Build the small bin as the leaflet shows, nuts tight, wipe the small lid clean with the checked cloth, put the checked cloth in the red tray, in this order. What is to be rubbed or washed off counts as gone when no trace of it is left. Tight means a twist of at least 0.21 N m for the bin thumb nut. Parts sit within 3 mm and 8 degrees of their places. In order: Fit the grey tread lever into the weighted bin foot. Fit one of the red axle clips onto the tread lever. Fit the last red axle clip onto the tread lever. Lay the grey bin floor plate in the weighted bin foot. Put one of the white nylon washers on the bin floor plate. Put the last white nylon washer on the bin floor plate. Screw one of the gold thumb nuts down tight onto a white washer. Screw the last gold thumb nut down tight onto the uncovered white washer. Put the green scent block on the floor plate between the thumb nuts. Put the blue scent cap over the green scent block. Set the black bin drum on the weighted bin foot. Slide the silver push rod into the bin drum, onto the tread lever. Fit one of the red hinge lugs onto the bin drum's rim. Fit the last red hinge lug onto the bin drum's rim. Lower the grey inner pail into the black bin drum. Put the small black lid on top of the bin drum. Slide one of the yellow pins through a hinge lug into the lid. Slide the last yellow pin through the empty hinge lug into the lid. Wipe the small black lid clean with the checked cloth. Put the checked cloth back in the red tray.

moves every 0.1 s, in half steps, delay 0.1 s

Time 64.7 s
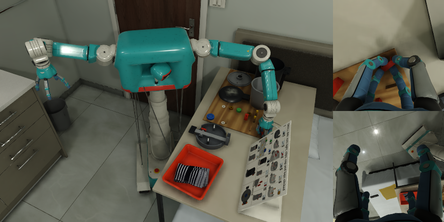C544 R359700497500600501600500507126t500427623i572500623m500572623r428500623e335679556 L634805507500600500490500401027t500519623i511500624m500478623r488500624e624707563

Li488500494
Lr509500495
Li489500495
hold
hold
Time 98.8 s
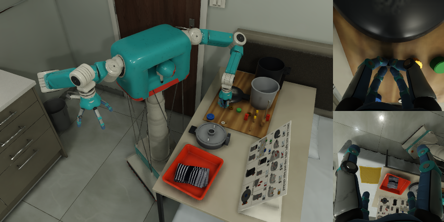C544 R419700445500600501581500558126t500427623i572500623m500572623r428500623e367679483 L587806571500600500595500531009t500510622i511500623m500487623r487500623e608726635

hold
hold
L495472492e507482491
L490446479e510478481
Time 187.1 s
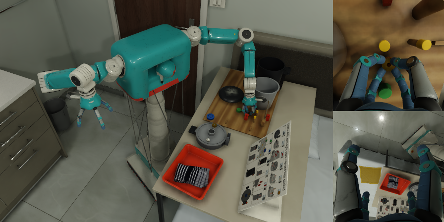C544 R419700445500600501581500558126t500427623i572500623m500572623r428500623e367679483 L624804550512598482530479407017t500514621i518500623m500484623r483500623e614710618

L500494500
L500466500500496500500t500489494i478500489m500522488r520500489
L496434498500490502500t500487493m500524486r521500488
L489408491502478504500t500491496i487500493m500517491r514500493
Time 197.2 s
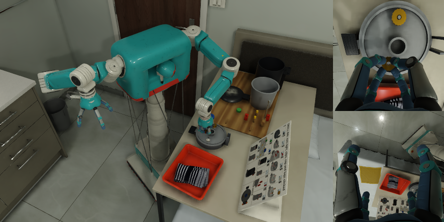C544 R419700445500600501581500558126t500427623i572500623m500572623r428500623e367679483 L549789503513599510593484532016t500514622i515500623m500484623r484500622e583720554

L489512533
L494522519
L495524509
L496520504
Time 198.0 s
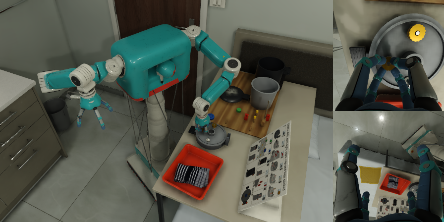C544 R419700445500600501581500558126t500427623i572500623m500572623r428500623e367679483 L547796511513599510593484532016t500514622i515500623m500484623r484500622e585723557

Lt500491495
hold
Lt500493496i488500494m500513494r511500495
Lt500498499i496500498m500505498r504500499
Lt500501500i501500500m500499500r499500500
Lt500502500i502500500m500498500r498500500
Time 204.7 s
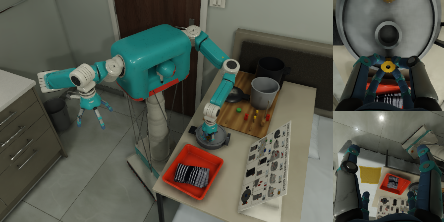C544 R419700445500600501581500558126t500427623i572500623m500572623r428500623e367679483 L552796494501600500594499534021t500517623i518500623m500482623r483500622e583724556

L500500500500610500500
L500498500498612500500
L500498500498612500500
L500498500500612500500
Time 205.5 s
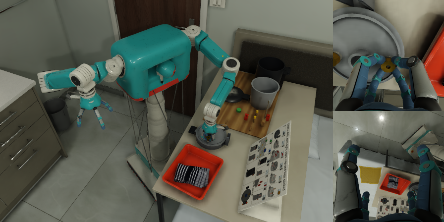C544 R419700445500600501581500558126t500427623i572500623m500572623r428500623e367679483 L552796493500600501523500403021t500517623i517500623m500482623r483500622e583720554

L500498500498612500500m501522488
L500498502498610500500m501522488
L500498502500610500500m501522488
L500498500500612500500t500484492m501522488
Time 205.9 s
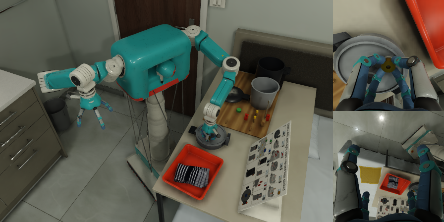C544 R419700445500600501581500558126t500427623i572500623m500572623r428500623e367679483 L552796493500600500453500412021t500517623i517500623m500482623r483500622e583719554

L502498500500612500500m501522488
L502498502500612500500m501522488r521500488
L502498500500612500500m501522489
L502498500500612500500m501521489
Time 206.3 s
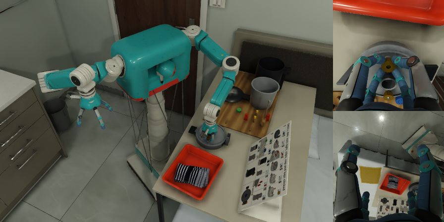C544 R419700445500600501581500558126t500427623i572500623m500572623r428500623e367679483 L552796494500600500403500476021t500517623i517500623m500482623r482500622e583718554

L502498500498612500500m501521488
L502498500498610500500m501521488
L502498500500610500500m501521488
L502498500500612498500m501521489
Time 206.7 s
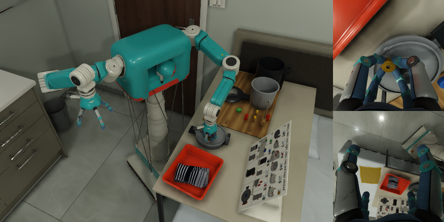C544 R419700445500600501581500558126t500427623i572500623m500572623r428500623e367679483 L552796494500600500417500556021t500517623i517500623m500483623r483500622e583717554

L502498500500612498500m501521489
L502498500500612500500m501521489
L502498500500612500500m501521488
L500498500498602500500t500488494i483500491m501516492r516500492
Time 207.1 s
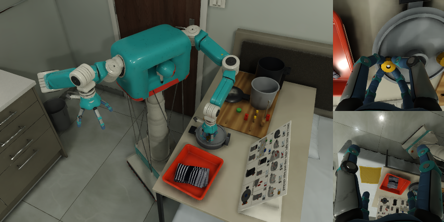C544 R419700445500600501581500558126t500427623i572500623m500572623r428500623e367679483 L552796494500600501486500599021t500517623i517500623m500482623r483500622e583716553

L500498500500566500500t500496498i494500498m500506498r506500498
L500498500500524500500t500501500i501500500m500499500r499500500
Lt500502500i502500500m500498500r498500500
Lt500503500i503500500m500497500r497500500
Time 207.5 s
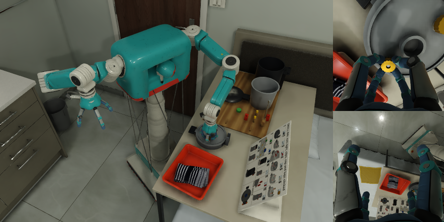C544 R419700445500600501581500558126t500427623i572500623m500572623r428500623e367679483 L552796494500600500535500594023t500518623i519500623m500481623r482500623e583716553

Lt500504500i503500500m500496500r496500500
Li503500500r497500500
Lm500498500r499500500
Lt500501500r499500500
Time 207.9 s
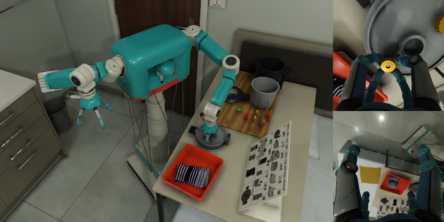C544 R419700445500600501581500558126t500427623i572500623m500572623r428500623e367679483 L552796493500600500535500594031t500522623i522500623m500478623r478500623e583716553

hold
L500498500500494500500m500499500
L500496500500454500500r499500501
L498496502500412500500
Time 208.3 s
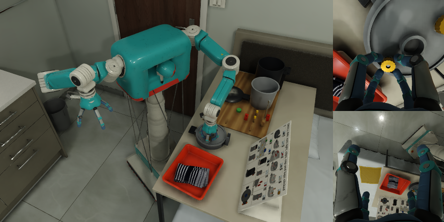C544 R419700445500600501581500558126t500427623i572500623m500572623r428500623e367679483 L553796493500600500529500596033t500523623i523500623m500477623r477500623e583716553

L498498502500394500500r499500500
L500498502500392500500
L500498500500392500500
L500498500500390500500
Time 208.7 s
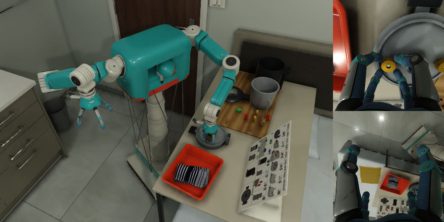C544 R419700445500600501581500558126t500427623i572500623m500572623r428500623e367679483 L552796493500600500453500588033t500523623i523500623m500476623r477500623e583717553

L498498502500390500500
L500496502500390500500
L500496502500390500500
L500496500500390500500
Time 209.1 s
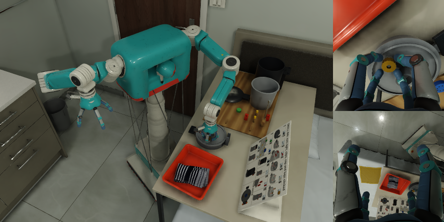C544 R419700445500600501581500558126t500427623i572500623m500572623r428500623e367679483 L553796493500600500403500526033t500523623i523500623m500476623r476500623e583717554

L498498500500390500500
L498498500500390500500
L500498502500390500500
L500498502500390500500
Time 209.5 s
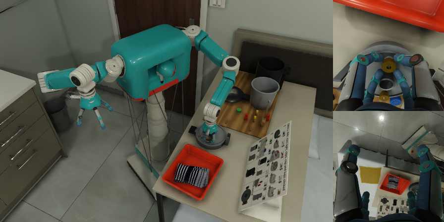C544 R419700445500600501581500558126t500427623i572500623m500572623r428500623e367679483 L552796493500600500415500447033t500523623i523500623m500476623r476500623e583718554

L498498502500390500500
L498496502500390500500
L498496500500390500500
L500498500500390500500
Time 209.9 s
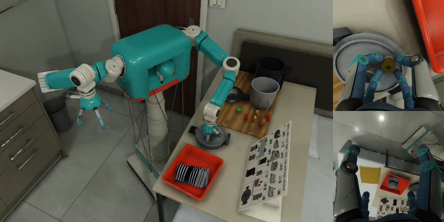C544 R419700445500600501581500558126t500427623i572500623m500572623r428500623e367679483 L552796494500600500482500402033t500523623i523500623m500476623r476500623e583720554

L500498500500390500500
L500496502500390500500
L498498502500392500500
L500498502502390500500
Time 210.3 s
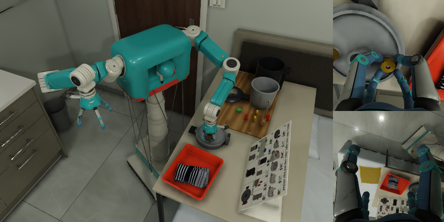C544 R419700445500600501581500558126t500427623i572500623m500572623r428500623e367679483 L552796493500600500560500420033t500523623i523500623m500476623r476500623e583721555

L500496500500390500500
L498496500500390500500
L498498502500390500500
L500498502500390500500
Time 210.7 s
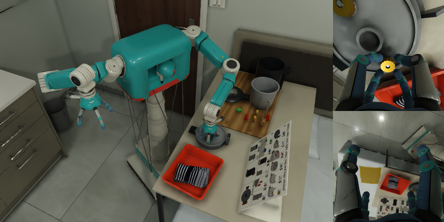C544 R419700445500600501581500558126t500427623i572500623m500572623r428500623e367679483 L552796493500600500599500489033t500523623i523500623m500476623r476500623e583723555

L500498502500390500500
L500498500500398500500t500495500i496500500m500504500r503500500
L498498500500436500500t500494500i495500500m500505500r504500500
Li495500500m500505500r504500500
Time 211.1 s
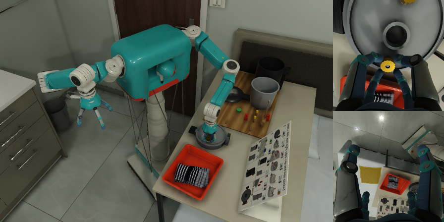C544 R419700445500600501581500558126t500427623i572500623m500572623r428500623e367679483 L553796493501600500580500560030t500521623i522500623m500478623r477500623e583725556

Lt500494500i494500500m500505500r504500500
L500498500500500500500t500499500i500500499m500505500r504500501
Lt500500499i500500499m500500499r504500500
Lm500500499r505500500
L498498502500508500500t500494498i494500498m500507498r505500498
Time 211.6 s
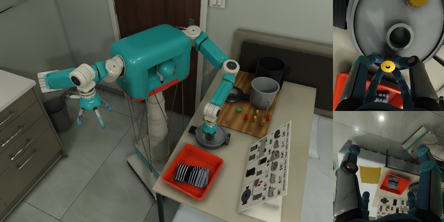C544 R419700445500600501581500558126t500427623i572500623m500572623r428500623e367679483 L553796493501600500577499564025t500519624i521500623m500480624r482500624e583726556

L498498502500546500500t500488495i485500494m500515494r512500494
L498498502500586500500t500486494i481500491m500519491r516500491
L498498502500606500500i483500492r516500491
L500498502500610500500
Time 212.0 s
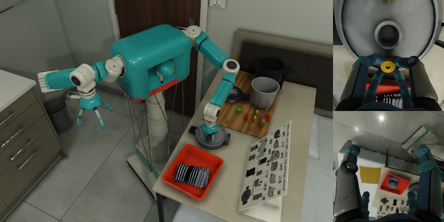C544 R419700445500600501581500558126t500427623i572500623m500572623r428500623e367679483 L552796493501600500597499526022t500517623i519500623m500482623r483500623e583725556

L500498502500610500500t500486494i483500492m500519491r517500491
L500498502500610500500t500487494i484500492m500518491r516500492
L500498502500608500500t500486493i482500491m500520490r518500490
L500498502500610500500t500484492i479500490m500522488r520500489
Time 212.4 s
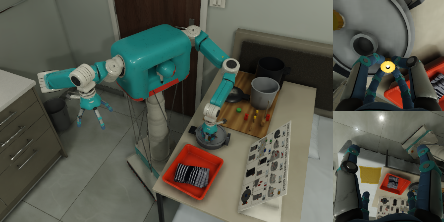C544 R419700445500600501581500558126t500427623i572500623m500572623r428500623e367679483 L552796493500600500584500446021t500517624i519500623m500482623r483500623e583723555

L500496502498610500500t500483491i477500488m500524486r522500487
L502496502498610500500i478500488
L502498502500610500500t500485492i481500490m500521489r519500489
L502496502500608500500t500484491i479500488m500523487r521500487
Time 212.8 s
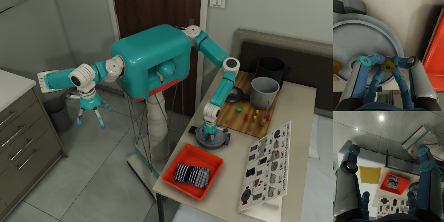C544 R419700445500600501581500558126t500427623i572500623m500572623r428500623e367679483 L552796493500600500518500402021t500517623i518500623m500482623r483500623e583721555

L502496502500610500500t500483491i478500488m500524487r522500487
L502496502498610498500
L502496500498610498500
L502496500500610500500
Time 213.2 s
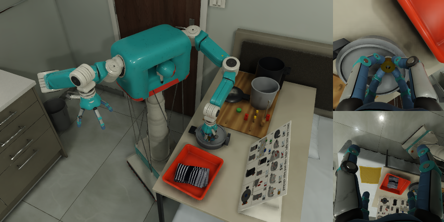C544 R419700445500600501581500558126t500427623i572500623m500572623r428500623e367679483 L552796494500600500440500420021t500517623i518500623m500482623r483500623e583719554

L502496500500608500500
L502496500500608500500
L502496500500610500500
L502496498498610500500
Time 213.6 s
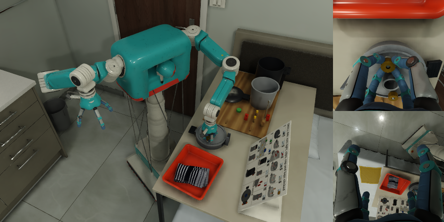C544 R419700445500600501581500558126t500427623i572500623m500572623r428500623e367679483 L552796494500600501401500488021t500517623i518500623m500482623r483500623e583718554

L502496498498610500500
L502496498500610500500
L502496498500610500500
L500496498498610500500
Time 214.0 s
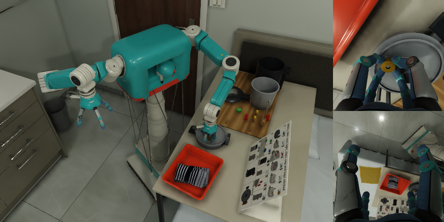C544 R419700445500600501581500558126t500427623i572500623m500572623r428500623e367679483 L552796494500600501424500565021t500517623i518500623m500482623r483500623e583717553

L500496498498610500500
L500496498498610500500
L500496498500610500500
L500496498500604500500t500487494i483500492m500518491r517500491
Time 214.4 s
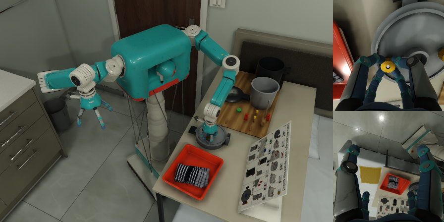C544 R419700445500600501581500558126t500427623i572500623m500572623r428500623e367679483 L552796494500600500496500600021t500517623i518500623m500482623r484500623e583717553

L500496500498564500500t500495498i494500497m500507497r506500497
L498496500498524500500t500501500i501500500m500499500r499500500
Lt500502500i502500500m500498500r498500500
Lt500503500i503500500m500497500r497500500
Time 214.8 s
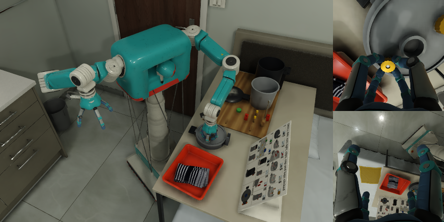C544 R419700445500600501581500558126t500427623i572500623m500572623r428500623e367679483 L553796494500600500535500594024t500519624i520500623m500481624r482500623e583716553

Lt500504500i503500500m500496500r496500500
Lt500505499i504500500r495500500
Lt500503499i502500500
Lr498500500
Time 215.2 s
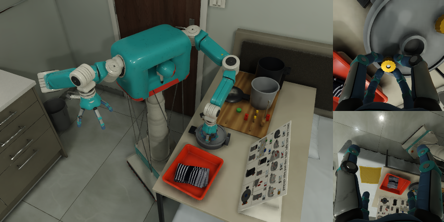C544 R419700445500600501581500558126t500427623i572500623m500572623r428500623e367679483 L552796493500600500534500594033t500523624i523500623m500477624r478500623e583716553

hold
L500498502500492500500
L500498502500454500500
L500496500500414500500
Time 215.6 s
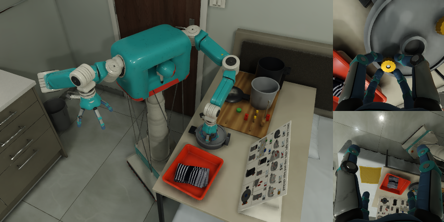C544 R419700445500600501581500558126t500427623i572500623m500572623r428500623e367679483 L552796493500600500528500596034t500524623i524500623m500477624r477500623e583716553

L500496500500394500500
L498498502500390500500
L498498502500390500500
L500498500500390500500
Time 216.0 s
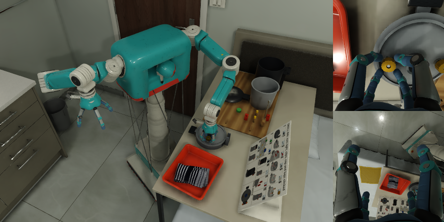C544 R419700445500600501581500558126t500427623i572500623m500572623r428500623e367679483 L552796494500600500453500588034t500524623i524500623m500477624r477500623e583717553

L500498500500390500500
L498498502500390500500
L498496502500390500500
L500496502500390500500
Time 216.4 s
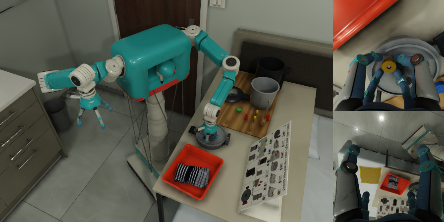C544 R419700445500600501581500558126t500427623i572500623m500572623r428500623e367679483 L552796493500600500403500525034t500524623i524500623m500477624r477500623e583718554

L500496500500390500500
L500498500500390500500
L500498502500390500500
L500498502500390500500
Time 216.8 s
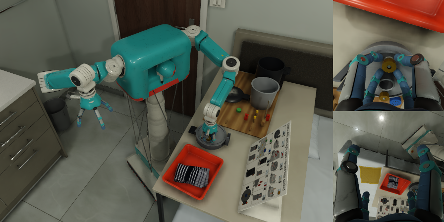C544 R419700445500600501581500558126t500427623i572500623m500572623r428500623e367679483 L553796493501600500416500446034t500524623i524500623m500477624r477500623e583719554

L498498502500390500500
L498498500500390500500
L498496500500390500500
L500496502500390500500
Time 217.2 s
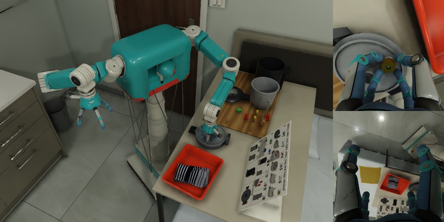C544 R419700445500600501581500558126t500427623i572500623m500572623r428500623e367679483 L552796493500600500482500402034t500524623i524500623m500477623r477500623e583720554

L500498502500390500500e500500500
L500498502500390500500
L498496500500390500500
L498496500500390500500
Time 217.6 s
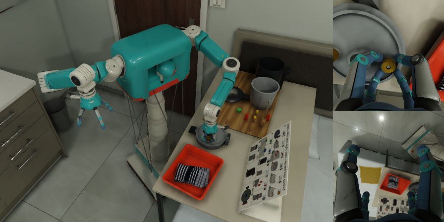C544 R419700445500600501581500558126t500427623i572500623m500572623r428500623e367679483 L553796493500600500560500420034t500524623i524500623m500477624r477500623e583720555

L498498502500390500500
L500498502500390500500
L500498500500390500500
L500498500500390500500
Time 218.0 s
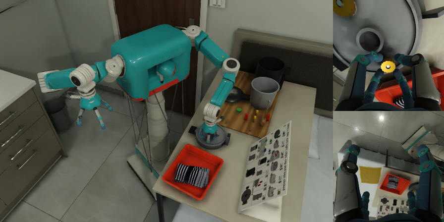C544 R419700445500600501581500558126t500427623i572500623m500572623r428500623e367679483 L553796493501600500599499490034t500524623i524500623m500477624r477500623e583722555

L498498502500390500500
L500496502500398500500t500496500i496500500m500505500r504500500
L500498502500436500500t500495500i495500500m500506500r505500500
Lt500495500i495500500r505500500
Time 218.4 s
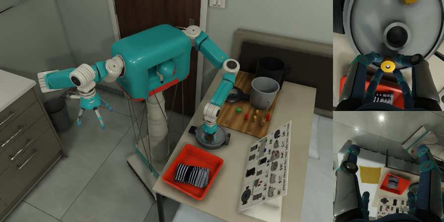C544 R419700445500600501581500558126t500427623i572500623m500572623r428500623e367679483 L553796494501600500579500561030t500522623i522500623m500478624r478500623e583724556

L498498500t500495500i494500500m500506499r505500500
Lt500495500i499500500m500501499r505500500
Lt500499500i497500499m500503499r501500500
Lt500494497i489500495m500512495r510500496
L500498500500508500500t500489493i481500490m500520490r517500490
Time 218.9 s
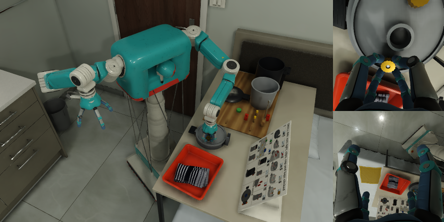C544 R419700445500600501581500558126t500427623i572500623m500572623r428500623e367679483 L552796494501600500577499564024t500518624i520500624m500480624r482500624e583725556

L500498500500546500500i482500491m500518491r516500491
L500498500500586500500
L500498502500606500500
L500496502500610500500t500490495
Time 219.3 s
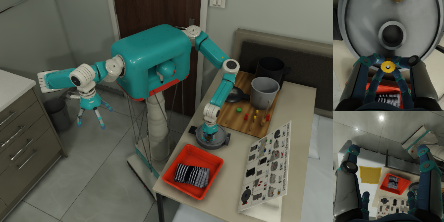C544 R419700445500600501581500558126t500427623i572500623m500572623r428500623e367679483 L552797493500600500593499536022t500518622i519500623m500482623r483500623e583724556

L500496502500610500500
L500496502500610500500
L500496502498610500500
L500496502498610500500t500488495i481500491m500519490r518500491
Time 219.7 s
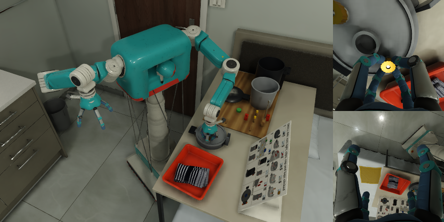C544 R419700445500600501581500558126t500427623i572500623m500572623r428500623e367679483 L552797493500600501590500456022t500518622i518500623m500482623r483500623e583722555

L502496502500610500500t500490495i483500492m500517491r515500492
L502496500500610498500t500488494i482500490m500519490r518500490
L500496500498610498500t500487493i480500489m500521488r520500489
L502496500498610500500t500485492i478500487m500524486r522500487
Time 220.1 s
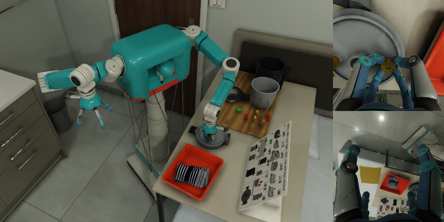C544 R419700445500600501581500558126t500427623i572500623m500572623r428500623e367679483 L552797493500600501528500404022t500517622i518500623m500482623r483500623e583720554

L502496500500610500500
L502496500500610500500m500523487
L502496500500610500500i478500488
L502496500498608500500
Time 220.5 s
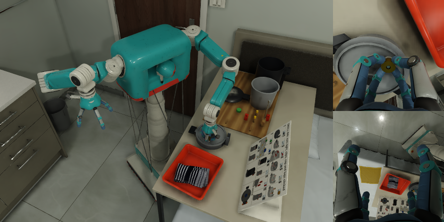C544 R419700445500600501581500558126t500427623i572500623m500572623r428500623e367679483 L552797494500600501449501414021t500517622i518500623m500483623r483500623e583719554

L502496500498610500500
L502496500500610500500
L500496500500610500500
L500496500498610500500
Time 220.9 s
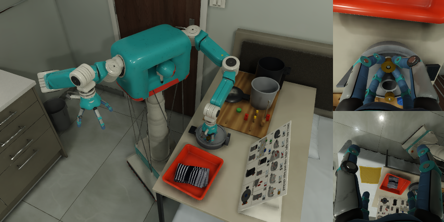C544 R419700445500600501581500558126t500427623i572500623m500572623r428500623e367679483 L552797494500600501402500479021t500517623i518500623m500483623r483500623e583718554

L500496500498610500500
L500496500500610500500
L500496500500610500500
L500496500500610500500
